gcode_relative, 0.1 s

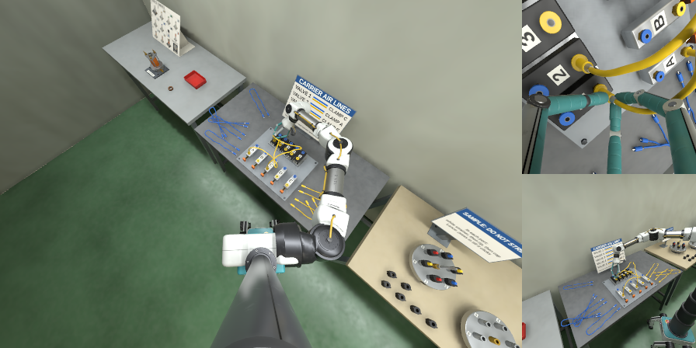R 698 -127 96, -5 46 -89, 30 85 42, 7, tips 0 -7 197, 7 10 200, 0 10 198. Base. Head -2 69. Camera 27 -10 1144, 36 -1 -93, -4 -100 0

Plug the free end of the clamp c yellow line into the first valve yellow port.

G91 G1 X0.0 Y0.0 Z0.0 A0.0 B0.0 C0.0 S18.6
